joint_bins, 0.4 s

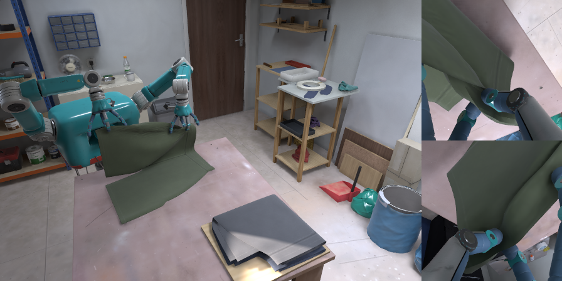R joints 140 48 -86 101 113 -89 88, 414 -71 1132, 42 -6 -91, 90 -13 42, 1, tips 0 5 119, 75 0 121, 0 20 121, -75 0 122. L joints 133 71 -113 97 -54 85 -147, 463 286 1034, 1 0 -100, -99 15 -1, 0, tips 0 -5 119, 76 0 121, 0 -19 120, -76 0 121. Torso joints 325. Base. Camera 1535 -416 1659, -68 55 -48, 64 76 -4

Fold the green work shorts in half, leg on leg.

133 138 130 145 134 124 144 0 128 128 128 128 128 128 128 128 128 128 128 128 128 124 133 134 130 127 129 0 128 128 128 128 128 128 128 128 128 128 128 128 128 142 127 133
